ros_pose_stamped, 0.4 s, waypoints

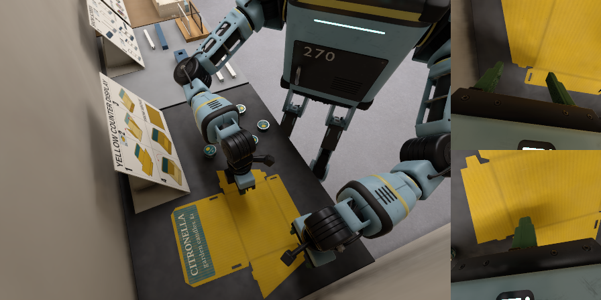R 508 -126 839, 10 11 -99, 69 71 15, 0. L 595 94 842, -4 -4 -100, -70 -71 6, 80. Base. Camera 819 3 1551, -50 -29 -82, -44 90 -4
right_pose: {position: {x: 0.5078, y: -0.1262, z: 0.8387}, orientation: {x: 0.376, y: 0.924, z: 0.068, w: 0.026}}
right_gripper: {position: 0.0000}
left_pose: {position: {x: 0.5952, y: 0.0942, z: 0.8420}, orientation: {x: 0.926, y: -0.377, z: -0.010, w: 0.026}}
left_gripper: {position: 0.0800}
base: {forward: 0.0000, left: 0.0000, turn_left: 0.000}

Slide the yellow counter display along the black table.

right_pose: {position: {x: 0.5104, y: -0.1282, z: 0.7972}, orientation: {x: 0.379, y: 0.922, z: 0.068, w: 0.027}}
right_gripper: {position: 0.0004}
left_pose: {position: {x: 0.5952, y: 0.0940, z: 0.8419}, orientation: {x: 0.926, y: -0.377, z: -0.010, w: 0.026}}
